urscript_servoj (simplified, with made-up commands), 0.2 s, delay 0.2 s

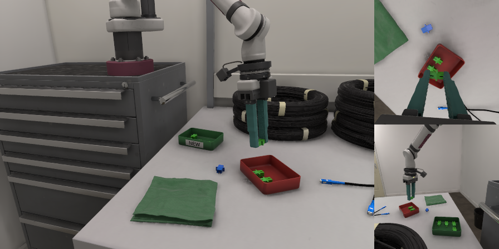R joints -12 85 43 -13 52 -17, 562 115 857, 13 3 -99, -26 97 -1, 27. Camera 978 -285 1085, -84 44 -32, 47 88 -3
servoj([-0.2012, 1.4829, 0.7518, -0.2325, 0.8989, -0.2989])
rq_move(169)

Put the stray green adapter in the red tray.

servoj([-0.2229, 1.5688, 0.5641, -0.2646, 0.9930, -0.2656])
rq_move(255)
